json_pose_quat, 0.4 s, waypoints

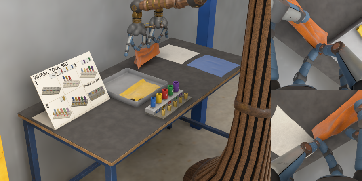R 740 -215 157, 0 0 -100, 100 5 0, 0, tips 0 5 177, 116 0 177, 0 18 176, -115 0 177. L 770 -23 157, 0 -1 -100, -100 -5 0, 0, tips 0 10 177, 116 0 177, 0 -8 177, -116 0 177. Base. Camera -778 1902 1166, 56 -69 -47, -78 -63 0
{"right": {"position": [0.740, -0.215, 0.157], "rotation": [0.003, 0.688, 0.725, -0.001], "gripper": 0.000, "thumb": [0.000, 0.005, 0.177], "index": [0.116, 0.000, 0.177], "middle": [0.000, 0.018, 0.176], "ring": [-0.115, 0.000, 0.177]}, "left": {"position": [0.770, -0.023, 0.157], "rotation": [0.001, 0.724, -0.689, 0.004], "gripper": 0.000, "thumb": [0.000, 0.010, 0.177], "index": [0.116, 0.000, 0.177], "middle": [0.000, -0.008, 0.177], "ring": [-0.116, 0.000, 0.177]}, "base": [0.000, 0.000, 0.000]}

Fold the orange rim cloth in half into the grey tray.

{"right": {"position": [0.742, -0.189, 0.190], "rotation": [0.001, 0.682, 0.731, -0.001], "thumb": [0.000, 0.024, 0.163], "middle": [0.000, -0.010, 0.157]}, "left": {"position": [0.769, 0.005, 0.191], "rotation": [-0.001, 0.737, -0.676, 0.002], "thumb": [0.000, -0.011, 0.163], "middle": [0.000, 0.022, 0.153]}}
